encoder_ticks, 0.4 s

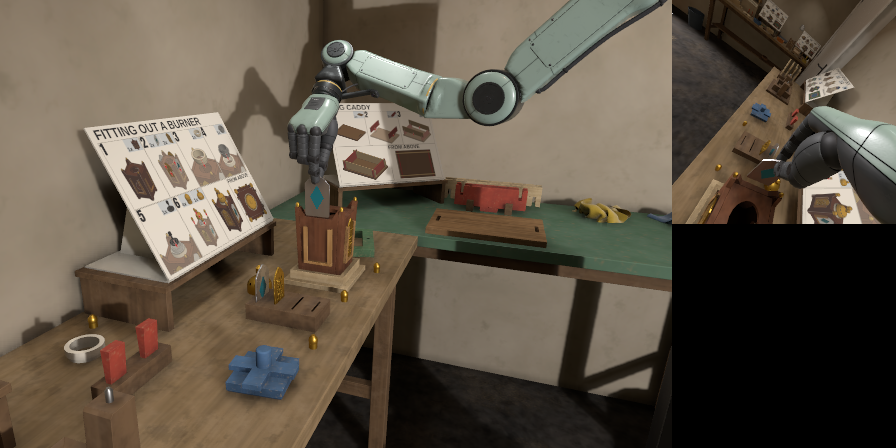R joints 17 38 69 41 -104 -81, 685 -49 255, 1 3 -100, 25 97 4, 0, tips 19 48 148, 22 64 150, 8 54 75, -13 52 68. Torso joints 780. Base. Camera 442 909 455, 19 -94 -30, -98 -21 2
2242,2480,2832,2510,860,1121,0,19,48,148,22,64,150,8,54,75,-13,52,68,780,0,0,2048

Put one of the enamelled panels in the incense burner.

2247,2476,2830,2514,864,1121,0,21,61,143,24,52,145,8,53,76,-13,52,68,780,0,0,2048
